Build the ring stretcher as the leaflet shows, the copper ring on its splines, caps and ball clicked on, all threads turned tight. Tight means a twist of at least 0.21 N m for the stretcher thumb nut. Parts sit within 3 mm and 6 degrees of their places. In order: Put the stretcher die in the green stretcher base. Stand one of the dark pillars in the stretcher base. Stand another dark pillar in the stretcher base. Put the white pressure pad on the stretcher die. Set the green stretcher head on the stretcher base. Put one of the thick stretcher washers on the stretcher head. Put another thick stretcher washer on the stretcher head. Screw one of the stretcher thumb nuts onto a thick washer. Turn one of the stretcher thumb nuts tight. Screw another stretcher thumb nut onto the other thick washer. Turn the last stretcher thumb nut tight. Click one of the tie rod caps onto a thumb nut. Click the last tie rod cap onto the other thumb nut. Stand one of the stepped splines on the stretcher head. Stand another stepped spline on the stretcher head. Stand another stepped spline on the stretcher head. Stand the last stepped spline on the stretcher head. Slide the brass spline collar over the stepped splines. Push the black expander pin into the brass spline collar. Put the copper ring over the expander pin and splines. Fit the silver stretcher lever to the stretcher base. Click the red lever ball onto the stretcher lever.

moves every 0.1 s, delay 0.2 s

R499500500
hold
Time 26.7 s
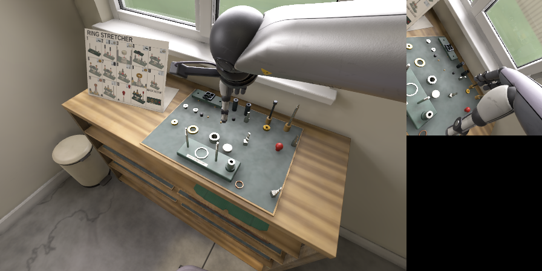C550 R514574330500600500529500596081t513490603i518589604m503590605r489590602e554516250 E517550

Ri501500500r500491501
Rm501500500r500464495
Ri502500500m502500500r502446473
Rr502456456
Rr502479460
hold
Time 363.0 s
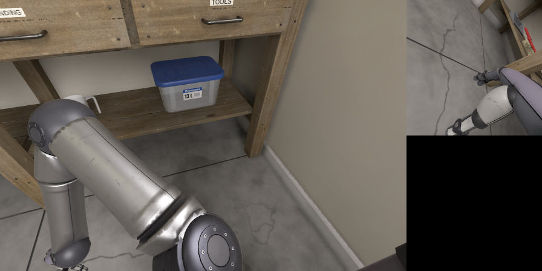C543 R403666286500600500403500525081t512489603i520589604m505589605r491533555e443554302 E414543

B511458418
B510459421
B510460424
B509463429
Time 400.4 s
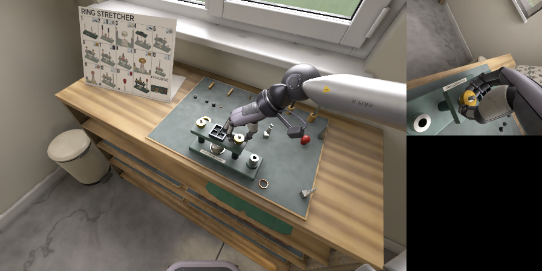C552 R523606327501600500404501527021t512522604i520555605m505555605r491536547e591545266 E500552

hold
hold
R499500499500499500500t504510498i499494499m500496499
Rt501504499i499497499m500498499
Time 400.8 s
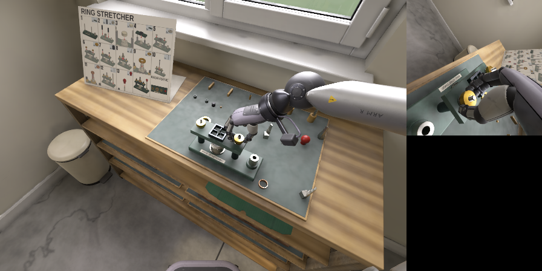C552 R523606326500600500406500535021t512522604i520555605m505555605r491536547e591545265 E500552

R499500499500498500500t500499500i500501500m500501500
R499500499500494500500t500498500i500502500m500502500
R499500499500476499500t500497500i500503500m500503500
R499500500500454499500t500497500i500504500m500504500
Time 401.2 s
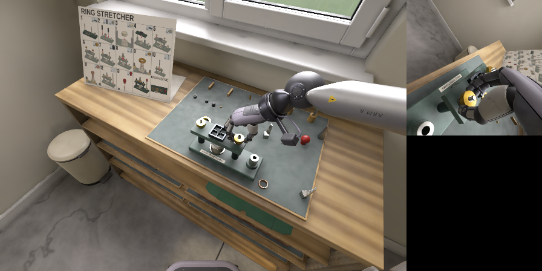C552 R523606326500600500406500534023t512520605i520556605m505556605r491536547e592545265 E500552

R499500500500437500500i500503500
R498499500499429501500
R498499500499426501500i500501500r500499504
R498498500499425501500t501500500
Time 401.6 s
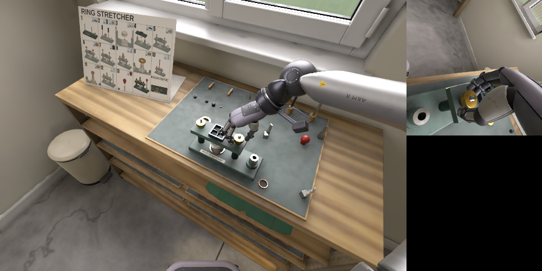C552 R524607326502600500403502478030t512518605i520560605m505561605r491536547e587550275 E500552

R498499499499424501500r500499504
R498499499499424501500r500499504
R498499499499424500500r500499504
R499499499499425500500
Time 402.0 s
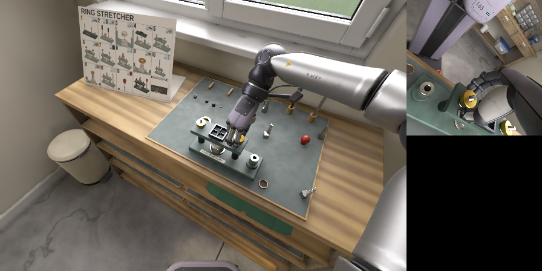C552 R523607326500600501441501419031t512517604i520561605m505561605r491535551e578552286 E500552

R499498499500425499500r500500502e462492514
R499498499500425499500e463477504
R498498499500424499500e462462494
R499498499500424499500e462451484
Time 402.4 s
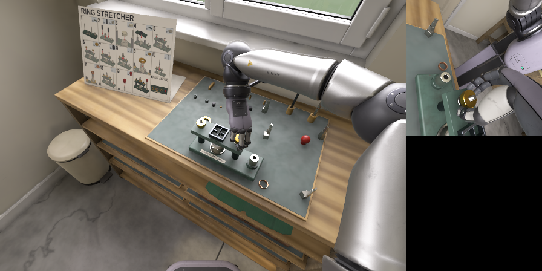C552 R523606326499600501519501402031t513517604i520561605m505561605r491534555e565553294 E500552

R500498499499425499500e470451477
R501498499499425499500
R501498499499425499500
R501499499499425499500
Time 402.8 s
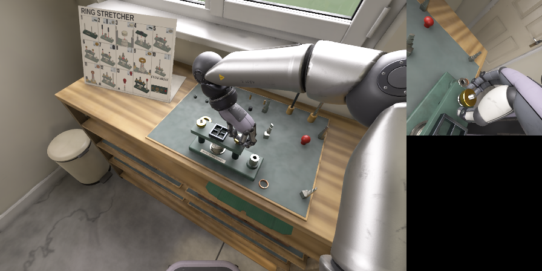C552 R523606326499600501585501447031t513517604i520561605m505561605r491534555e554540291 E500552

R500499499500425500500
R499499499500425500500
R498499499500424500500
R498499499500424500500
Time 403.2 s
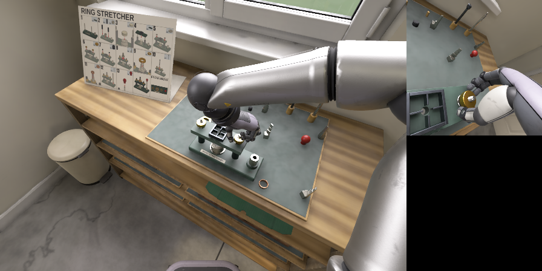C552 R524606326500600500597500525031t513517604i520561605m505561605r491534555e557533284 E500552

R498499499500424500500
R499499499501425500500
R499499498501425500500
R499499498501426500500
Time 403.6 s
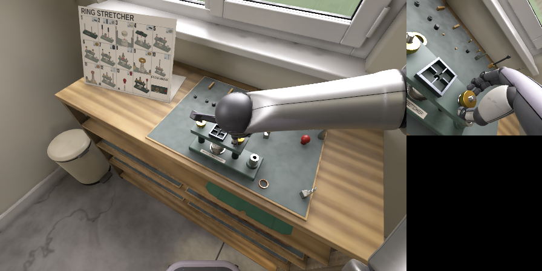C552 R523606326499600499547501588031t513517604i520561605m505561605r491534555e574534276 E500552

R499499499501429500500e546543474
R499498500502432500500
R499498502502447501500
R500498502502466501500
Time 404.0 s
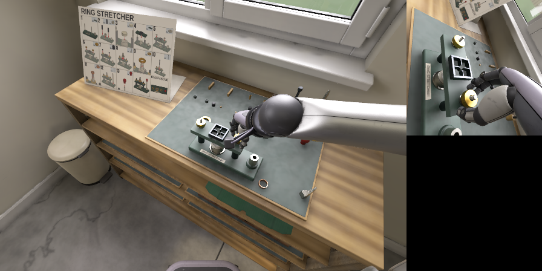C552 R523606326500600498470502595031t513517604i520561605m505561605r491534555e591545266 E500552

hold
R499499500
hold
hold
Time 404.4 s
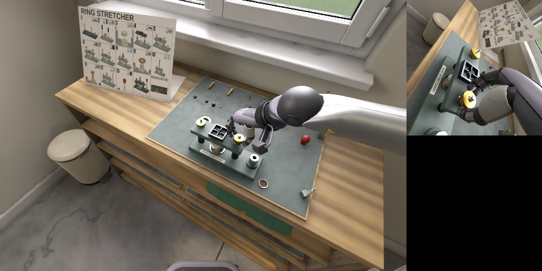C552 R523606326500600500437500578031t513517604i520561605m505561605r491534555e597552263 E500552

Rt500501500i499499500
R499500500500501500500t500505500i499495500m500496500
R499500499500502500500
Rt500505500i500495500m500496500
R499500499500502499500t500499500i500495500m500496500
R499500500500502499500t500501500i500499500m501500500
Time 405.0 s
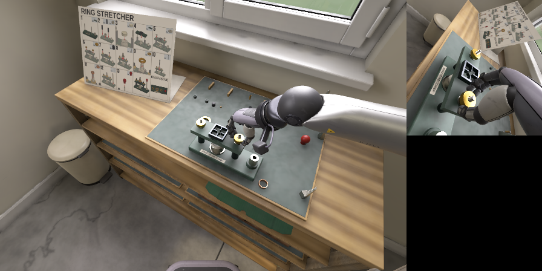C552 R523606326500600500437500577025t513520605i520557605m505558605r491534555e597553263 E500552

R499500500500506500500t501506498i500498499m500499499r500500499
R500500499500521500500t501511498i499496499m500497499r500500497
R500500499500538500500t501509498i499497499
R499499500500555499500i499496499
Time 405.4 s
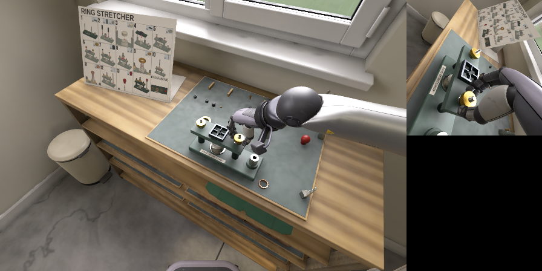C552 R523606326500600500439500579024t512520605i520556606m506557605r491534555e597552263 E500552

R499500500500565500500i499495499m500496499r500500498e464463521
R499499501501572500500t502508498i499494498m500495498r500500498
R499499500502574500500t502509498i499493498m500494498r500500498
R500499500502575499500t502510498r500500498
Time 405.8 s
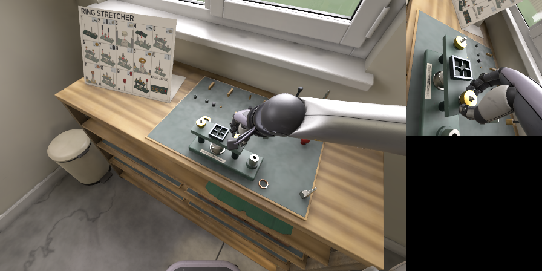C552 R523606326501600498483502599022t512523604i520557606m505558605r491534552e591544266 E500552

R499499500502576499500r500501498
R499499499501576499500r500501498
R499499499501576499500t500511497r500501498
R499499499501575499500
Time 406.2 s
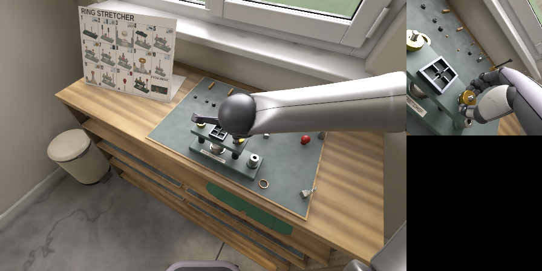C552 R524606326500600499560501580022t513522604i520556605m506556605r491534550e573533276 E500552

R499499499501575499500
R499499499500574499500m500496499r500501499
R499499499500574499500
R499499498500574499500
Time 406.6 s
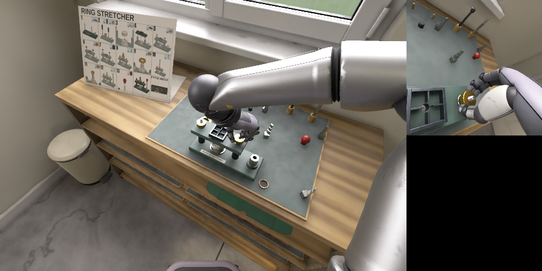C552 R524606326499600500599501511022t512522604i520556605m506556605r491535548e557533284 E500552

R499500498500575499500
R499499498500575500500
R499499499500575500500
R499499499500575500500
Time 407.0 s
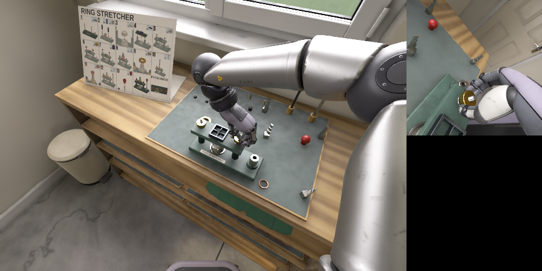C552 R524606326500600500576500435022t512522604i520556605m506556605r491536547e551537290 E500552

R498499499500575500500e538515497
R498499499500575500500e554522493
R498500499499575500500e566530487
R499500499499575500500e570534479
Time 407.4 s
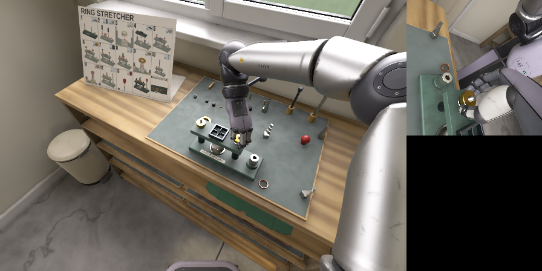C552 R523606326500600501505501400022t512522604i520556605m506556605r491536547e557541290 E500552

R499499499499575500500e567531470
R499499499500576500500
R499499499500576501500
R498499499500576501500t503511498
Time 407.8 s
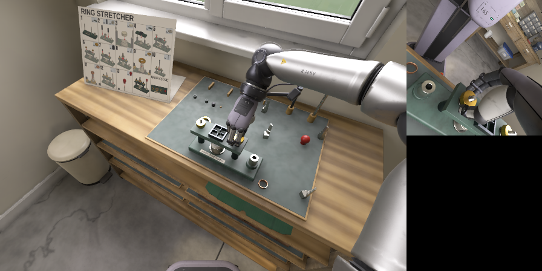C552 R523607326501600500431501428022t512522604i520556605m506556605r491536547e577550285 E500552

R498499500500575501500
R498499500500560502500e518486463
R498499499500538502500
hold
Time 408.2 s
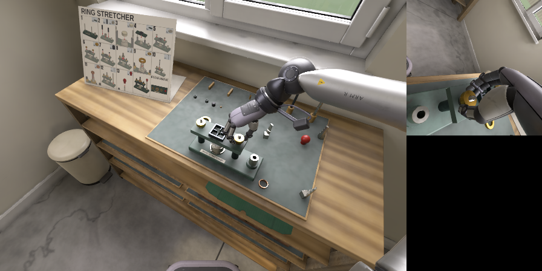C552 R523606326502600500400502502021t513522604i520556605m506556605r491536547e590549271 E500552

R498499500500507501500
hold
hold
hold
